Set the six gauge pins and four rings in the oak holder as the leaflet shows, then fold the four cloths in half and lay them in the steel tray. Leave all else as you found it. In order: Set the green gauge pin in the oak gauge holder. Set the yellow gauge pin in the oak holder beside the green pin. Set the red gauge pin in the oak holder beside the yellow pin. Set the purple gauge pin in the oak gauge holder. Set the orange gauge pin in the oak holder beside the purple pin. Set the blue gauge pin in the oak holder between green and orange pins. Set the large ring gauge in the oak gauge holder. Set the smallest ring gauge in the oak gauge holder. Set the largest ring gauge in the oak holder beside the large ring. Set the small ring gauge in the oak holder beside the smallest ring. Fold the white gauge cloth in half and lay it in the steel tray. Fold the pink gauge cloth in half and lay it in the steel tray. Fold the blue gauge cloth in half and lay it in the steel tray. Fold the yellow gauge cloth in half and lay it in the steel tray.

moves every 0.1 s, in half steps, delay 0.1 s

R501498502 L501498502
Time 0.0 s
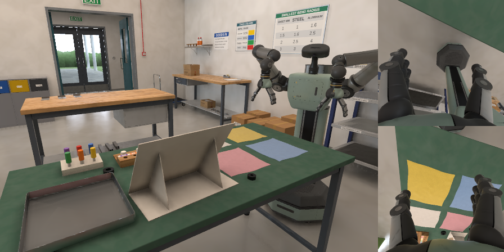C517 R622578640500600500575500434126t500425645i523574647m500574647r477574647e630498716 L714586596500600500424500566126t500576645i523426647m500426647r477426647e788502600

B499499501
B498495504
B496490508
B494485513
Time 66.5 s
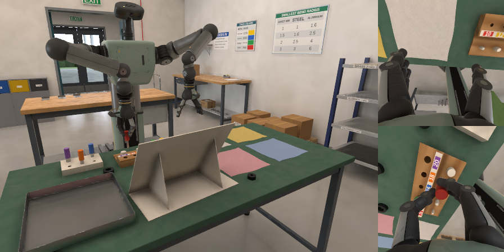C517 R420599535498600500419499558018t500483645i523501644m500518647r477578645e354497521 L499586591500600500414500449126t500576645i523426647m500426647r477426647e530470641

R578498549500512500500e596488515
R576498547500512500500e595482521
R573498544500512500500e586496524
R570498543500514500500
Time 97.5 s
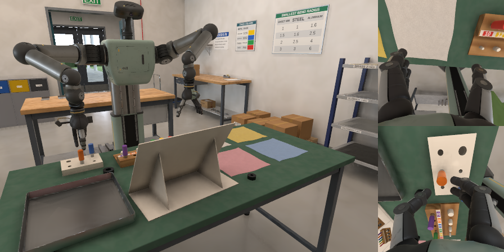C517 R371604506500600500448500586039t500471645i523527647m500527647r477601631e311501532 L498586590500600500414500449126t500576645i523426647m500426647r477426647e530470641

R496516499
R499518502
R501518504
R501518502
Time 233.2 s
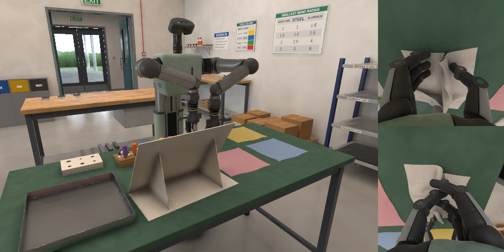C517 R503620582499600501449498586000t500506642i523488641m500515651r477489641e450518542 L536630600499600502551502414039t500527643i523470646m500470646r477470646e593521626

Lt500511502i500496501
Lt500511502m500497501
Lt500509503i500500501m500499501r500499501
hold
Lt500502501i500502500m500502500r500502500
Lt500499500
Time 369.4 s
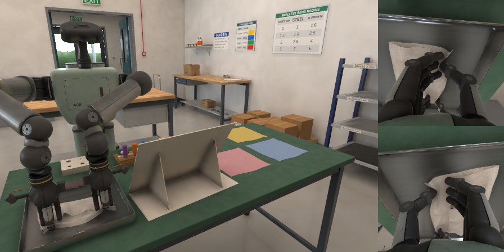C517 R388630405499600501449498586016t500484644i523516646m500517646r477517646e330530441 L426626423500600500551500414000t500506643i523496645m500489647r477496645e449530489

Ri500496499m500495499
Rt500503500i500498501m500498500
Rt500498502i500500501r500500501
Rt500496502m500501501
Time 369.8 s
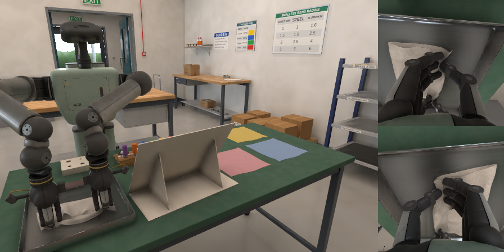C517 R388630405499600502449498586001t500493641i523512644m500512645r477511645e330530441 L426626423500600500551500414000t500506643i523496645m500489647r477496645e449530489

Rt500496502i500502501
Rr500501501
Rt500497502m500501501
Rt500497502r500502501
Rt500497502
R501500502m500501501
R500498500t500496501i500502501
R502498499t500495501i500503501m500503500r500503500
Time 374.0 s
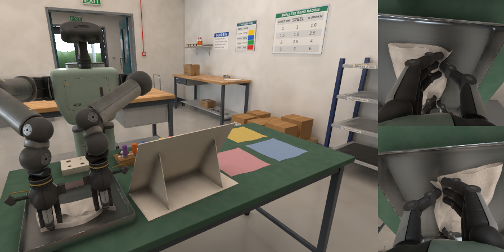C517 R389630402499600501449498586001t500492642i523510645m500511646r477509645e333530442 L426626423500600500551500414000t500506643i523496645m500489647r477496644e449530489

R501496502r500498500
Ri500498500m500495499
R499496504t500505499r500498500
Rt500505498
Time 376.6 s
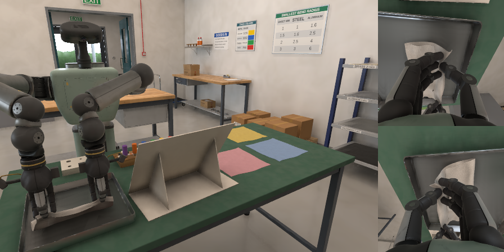C517 R389615398505600492449510585000t500493644i523504645m500512647r477505644e325522442 L426615420505600492551491414000t500506643i523496645m500489647r477496644e451522491

hold
hold
hold
R501494502498500499500 L499494502499500498500
R501490502 L501490502
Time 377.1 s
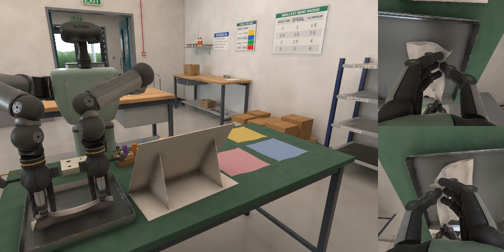C517 R389615398505600492449510585000t500493644i523504645m500512647r477505644e325522442 L426614420505600491551490414000t500506643i523496645m500489647r477496644e451522491

R501484502498500499500 L502484501498500499500
R502478499498500499500 L502478499496500499500
R504470499496500499500 L502472499496500499500
R502466499495500497500 L504468499497500497500
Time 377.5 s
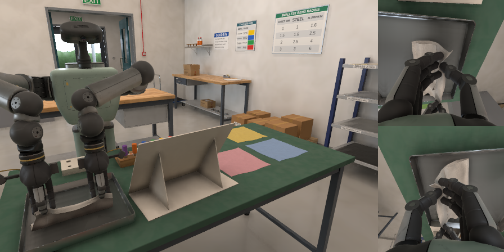C517 R390610397507599489449513585000t500493644i523504645m500512647r477505644e323519442 L426610419506599489550487415000t500506643i523496645m500489647r477496644e451519492

R501462498495500497500 L504462499495500497500
R503460495495500497500 L503458497495500497500
R505458496495500497500 L505458496495500497500
R505456496495500497500 L503458495495500497500
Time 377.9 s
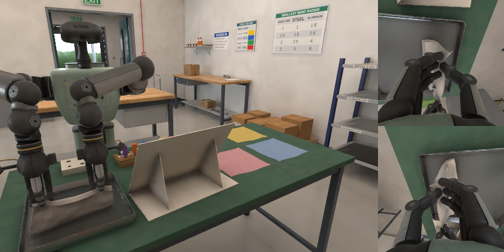C517 R390603396509599486449517585000t500493644i523504645m500512647r477505644e322516443 L427602418508599486550484415000t500506643i523496645m500489647r477496644e451515493

R503456497495500497500 L503456495495500495500
R503454497493500496500 L503454495493500496500e488468508
R503456497493500496500 L503456497493500498500e486462510
R503458497495500497500 L504458499495500497500e488472508
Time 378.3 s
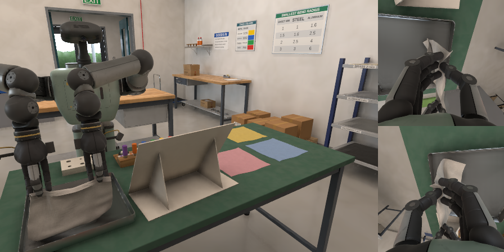C517 R391593395511598481450522584000t500493644i523504645m500511647r477505644e320512444 L427593416511598481550478416000t500506643i523496645m500489647r477496644e450509495

R506464498495500497500 L503462497495500497500e489482505
R506466498495500497500 L505466496495500497500
R504470499 L504472499
R502474499498500499500 L502476499498500499500
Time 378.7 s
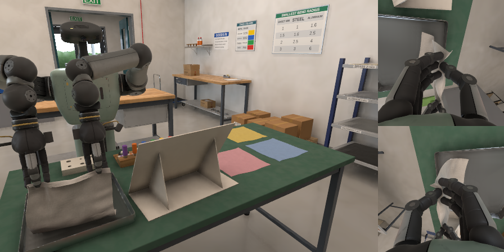C517 R392585393513597478451526583000t500493644i523504645m500511647r477504644e319508446 L428585415513597478549475417000t500506643i523496645m500489647r477496644e449503498

R502482499 L502482499498500499500
R500488500498500499500 L502488501498500499500
L501494502
hold
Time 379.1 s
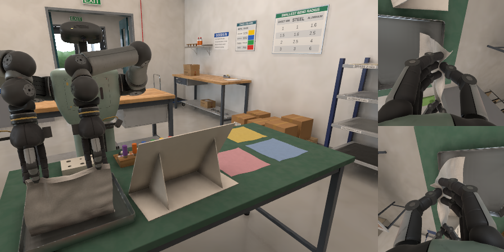C517 R392582393514596477451528583000t500493644i523504645m500511647r477504644e318506446 L428582414514596477549473417000t500506643i523496645m500489647r477496644e448501498

hold
hold
hold
hold
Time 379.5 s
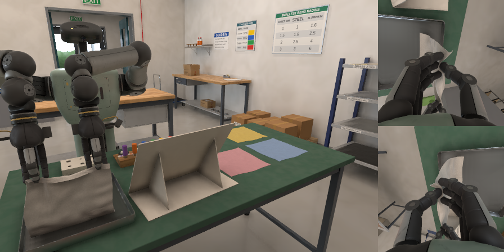C517 R392582393514596477451528583000t500493644i523504645m500511647r477504644e318506446 L428582414514596477549473417000t500506643i523496645m500489647r477496644e448501498

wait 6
R500492506 L500492506
R496484509 L498484509
R494476514498500501500e496482507 L496476514498500499500
R492470517498500499500e491472513 L493470519e497478511
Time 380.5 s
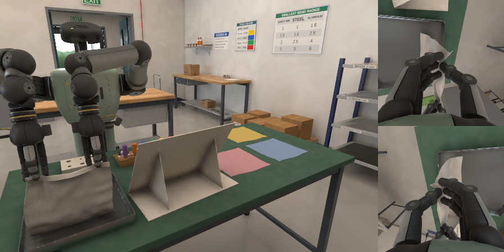C517 R392580394514596476451528583000t500493644i523504645m500511647r477504644e318506447 L428580415514596476549473417000t500506643i523496645m500489647r477496644e448500499

R491468521498500499500e488470516 L491468521498498499500e492470517
R490468524498500499500e487476512 L489470522498500499500e494474516
R489474522498500499500 L489476522498500499500
R489482522498500499500 L489482522
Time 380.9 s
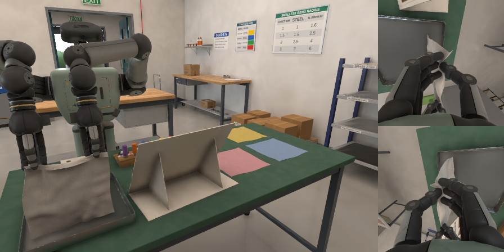C517 R390574398516595474451530582000t500493644i523504645m500511647r477504644e314499450 L426574419515595474548470418000t500506643i523496645m500489647r477496644e448494503

R489490522 L490490524498500499500
R489496526 L489496526
R486498531498500499500 L486498531
R484496532 L484498532498500501500
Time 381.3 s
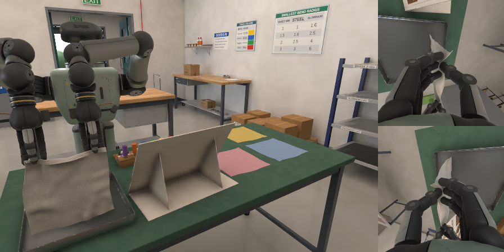C517 R387572402516595473451531582000t500493644i523504645m500511647r477504644e309498451 L423572424516595473548469418000t500506643i523496645m500489647r477496644e450491505

R484496532 L482498532498500499500
R486498531e482488509 L484498532e509502502
R485500529498500501500e483482513 L487498528
R489498526498500499500e485486513 L491498525500500500500
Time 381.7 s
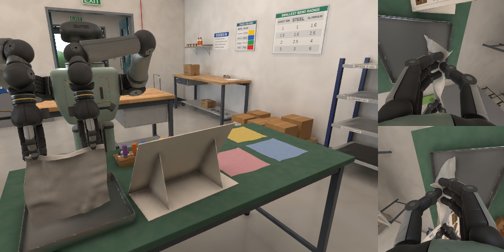C517 R384572409517595472452533581000t500493644i523504645m500511647r477504644e303497452 L419572430517595472548467419000t500506643i523496645m500489647r477496644e452490507

R491498519 L491498519498500499500
R496498514 L494500514
R498504507 L498504507
R501510502498500499500 L502508501
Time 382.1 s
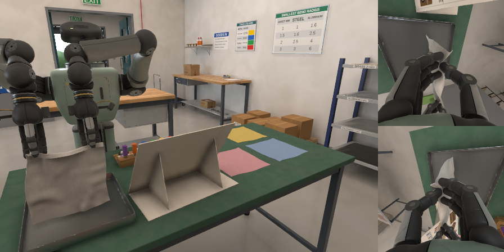C517 R382572412518594471452534581000t500493644i523504645m500511647r477504644e300495454 L418572433517594471548466419000t500506643i523496645m500489647r477496644e453490508

R504514499 L504514499498500501500
R503516497 L503518497498500499500
R507518494498500499500 L505518495498500499500
R508518492 L508520492498500499500
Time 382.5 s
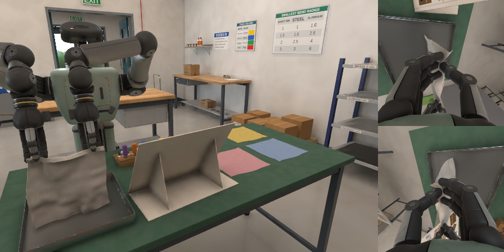C517 R382576411518594470452535580000t500493644i523504645m500511647r477504644e299496453 L418576432518594470548465419000t500506643i523496645m500489647r477496644e454491507

R511520487498500499500 L511520487
R514522482 L514520482498500499500
R516522477498500499500 L517522479
R516522477498500499500 L516524477498500499500
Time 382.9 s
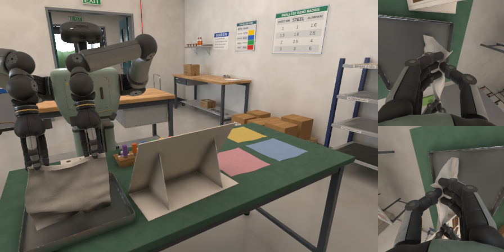C517 R385581406519593469453537580000t500493644i523504645m500511647r477504644e303500450 L421581427519593469547464420000t500506643i523496645m500489647r477496644e454495504

R516522475 L516522475496500499500
R518522474498500499500 L516524475
R518522476 L518524476
R516524477498500499500 L516522477498500499500
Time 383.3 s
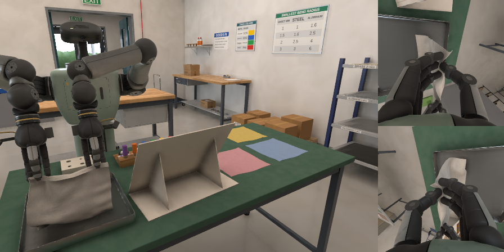C517 R389586401520592468453538579000t500493644i523504645m500511647r477504644e306502449 L424586422519593467547462420000t500506643i523496645m500489647r477496644e454499502

R514522477 L515522479
R513522480498500499500 L515524479498500499500
R516524477 L514526477
R518528476498500499500 L516526477
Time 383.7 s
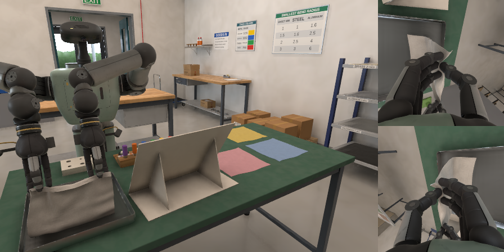C517 R392592395520592466453539579000t500493644i523504645m500511647r477504644e310506447 L428592416520592466547461421000t500506643i523496645m500489647r477496644e453503499

R516528477 L516528477498500501500
R515526479 L514526477
R514522482 L514522482498500499500
R510520485 L512520484
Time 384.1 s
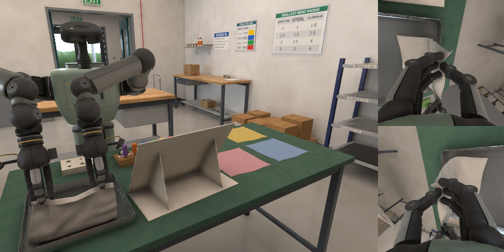C517 R395598389521592466453540579000t500493644i523504645m500511647r477504644e315511445 L431598410520592466547460421000t500506643i523496645m500489647r477496644e452508496

R507512490 L507512490
R505506495 L505508495
R504502499498500499500
hold
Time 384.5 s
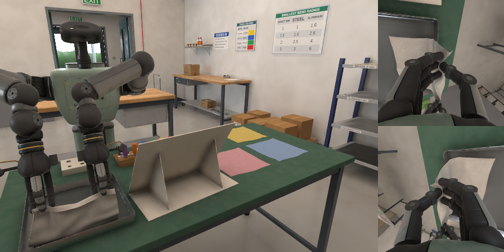C517 R397601387521591465453541578000t500493644i523504645m500511647r477504644e318513444 L433601408520592465547460421000t500506643i523496645m500489647r477496644e451511495

hold
hold
R499498504 L501500504
R497500505 L500502506
R494504508 L496504509e496498499
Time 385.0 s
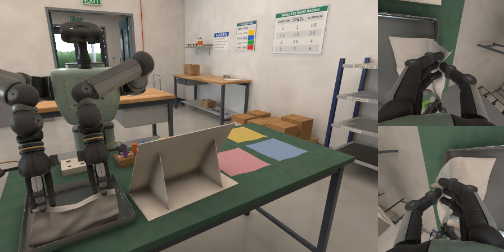C517 R397601387521591465453541578000t500493644i523504645m500511647r477504644e318513444 L433601408521591465547460421000t500506643i523496645m500489647r477496644e451511495

R493508512 L493508512
R492510515 L492510515498500499500
R492512517498500499500 L493512519
R492514517 L493512519
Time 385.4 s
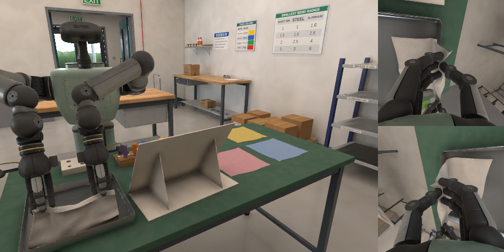C517 R395603389521591465453541578000t500493644i523504645m500511647r477504644e316514443 L431603410521591465546459422000t500506643i523496645m500489647r477496644e451510495

R489516520 L491516519498500501500
R488516518498500501500 L489516520498500499500
R488516518498500499500 L491516519498500499500
R490516517 L490516517
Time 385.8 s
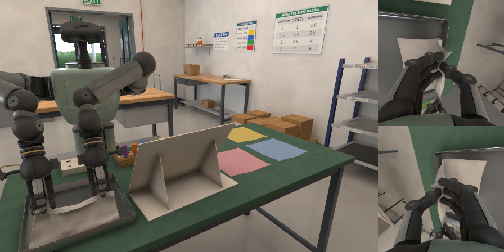C517 R393607392522590463454543578000t500493644i523504645m500511647r477504644e312515443 L429607413521591463546458422000t500506643i523496645m500489647r477496644e453511495

R490516515 L492516517
R492516515498500499500 L492518517498500499500
R492516515 L494518516
R490518515 L492520517
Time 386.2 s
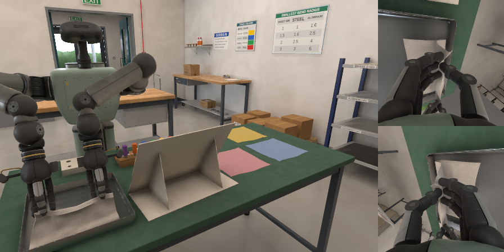C517 R391611395523590462454544577000t500493644i523504645m500511647r477504644e309517443 L427611416522590462546456423000t500506643i523496645m500489647r477496644e453513495

R490522515498500501500 L492522517
R490524515 L490524517498500499500
R490524515498500499500 L490524517
R490524515 L491524519
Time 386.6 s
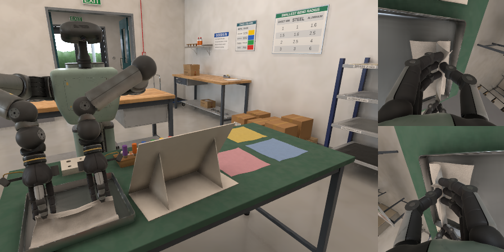C517 R389616398523589461454545577000t500493644i523504645m500511647r477504644e307520442 L425616420523589461546455423000t500506643i523496645m500489647r477496644e453515494

R490524517 L492524517
R492522515 L494522514498500499500
R492520515499500498500 L494522516
R493516512 L494516514
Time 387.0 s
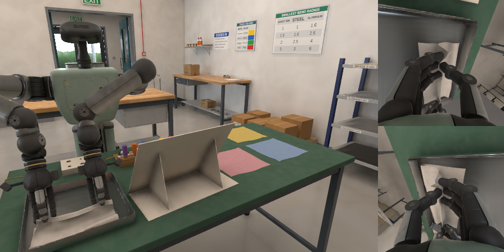C517 R386622401524589461454546576000t500493644i523504645m500511647r477504644e304523442 L423622423524589460545454424000t500506643i523496645m500489647r477496644e453519493

R495514512498500501500 L494514510
R498510509 L498510507
R499506504 L500506506
hold
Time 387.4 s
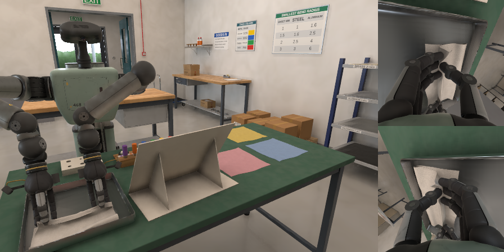C517 R385625403524588460455547576000t500493644i523504645m500511647r477504644e304525441 L422625424524589460545454424000t500506643i523496645m500489647r477496644e453520492

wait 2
Rt500505498i500500501m500493498 Lt500495498m500507497
Rt500501499i500503501m500495498r500502501 Lt500499499i500498501m500505498r500498501
R501496504t500493501i500508502m500501500r500508502 Lt500506501i500492502m500499499r500492502
R499496504502500499500t500495501i500505501m500499499r500505502 L501498504501500502500t500505501i500495501m500501499r500494502
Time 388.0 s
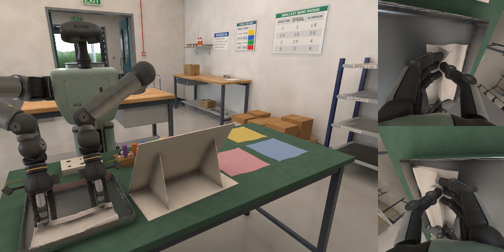C517 R385626403524588460454547576001t500493644i523506645m500511647r477505645e304525441 L422626425524589460545454424000t500507644i523495645m500489647r477495645e453520492

R499498504502500501500t500492501i500507501m500503500r500507501e508494500 L499498504t500509501i500493501m500498499r500493501
R499498504t500496501i500502500m500501500r500503501 L497496505502500501500t500504501i500498501m500499500r500498501
R500496506502500501500t500495500i500505500m500504500r500505500 L498496507t500505500i500495500m500496500r500495500
R498496507503500503500t500498500i500502500m500501500r500502500 L500496506502500501500t500502500i500498500m500498500r500498500
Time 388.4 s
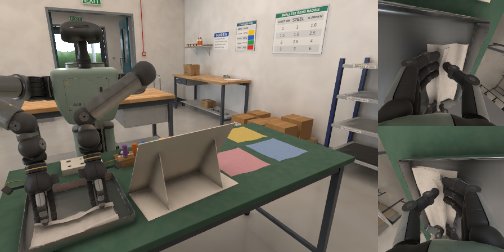C517 R385626403523589461454545577008t500486645i523512646m500512647r477512646e304524441 L422625425523589461546455423007t500513645i523488647m500488646r477489647e453520492

R498496507503500503500t500495500i500505500m500505500r500505500 L498496507505500503500t500505500i500495500m500495500r500495500
R498496509505500503500t500498500i500502500m500502500r500502500 L498496509t500502500i500498500m500498500r500498500
R497496511t500495500i500504500m500505500r500505500 L497496511503500503500t500505500i500495500m500496500r500495500
R494494514502500501500t500498500i500502500m500502500r500502500 L494496514505500503500t500502500i500498500m500498500r500498500
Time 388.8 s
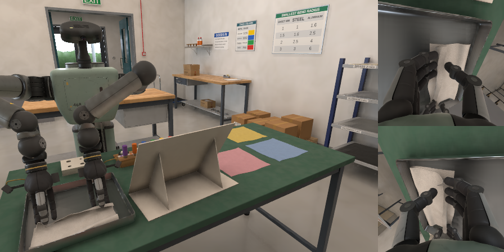C517 R384625404522591464453542578015t500483645i523516646m500516647r477516646e305523442 L421625426522591464546458422015t500517645i523485647m500485646r477485647e453520493

R490494517505500503500t500495500i500505500m500505500r500504500 L490494517505500503500t500505500i500495500m500495500r500495500e496494501
R489492520505500503500t500498500i500502500m500502500r500501500 L489492520505500503500t500502500i500498500m500498500r500498500
R488492524505500503500t500495500i500504500m500504500r500504500 L490492524505500503500t500505500i500496500m500496500r500496500
R488490524505500503500t500498500i500501500m500501500r500502500 L490490524503500503500t500502500i500498500m500498500r500498500
